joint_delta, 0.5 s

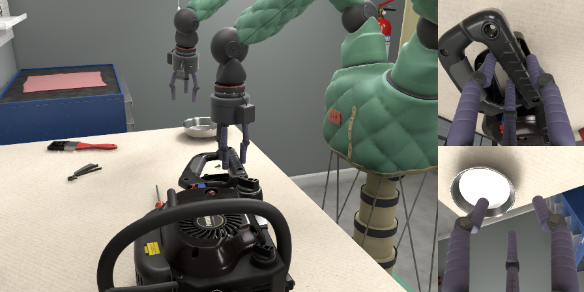R joints -1 33 37 57 -40 59 103, 630 -231 159, 2 -23 -97, 98 18 -2, 63. L joints 9 42 19 66 -25 54 89, 636 277 138, 0 0 -100, -99 14 0, 43. Torso joints 340. Camera 895 1092 504, -26 -89 -36, -96 28 -1

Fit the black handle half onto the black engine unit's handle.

L538510492485501498460491
